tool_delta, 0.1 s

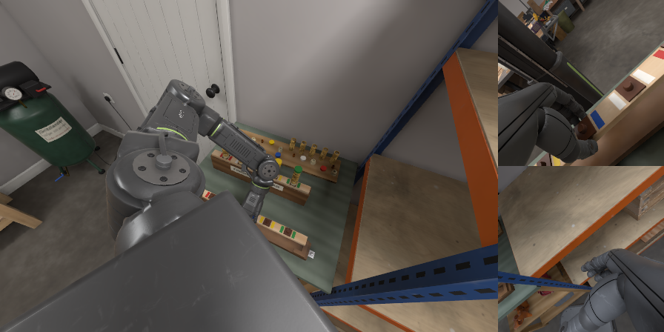R 367 488 -213, -63 48 61, 74 62 28, 81, tips 13 -10 103, 18 89 104, 3 90 105, -11 90 102, -24 88 86. L -5 639 272, 0 100 0, 49 0 87, 25, tips 12 -19 105, 18 -58 105, 3 -57 106, -11 -56 102, -23 -53 92. Base. Head 53 53. Camera 719, 0 80 61, 100 0 0

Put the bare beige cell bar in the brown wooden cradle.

R500501500 L499501514500500500485t499485496i500509498m500504498r500503499 B500500500
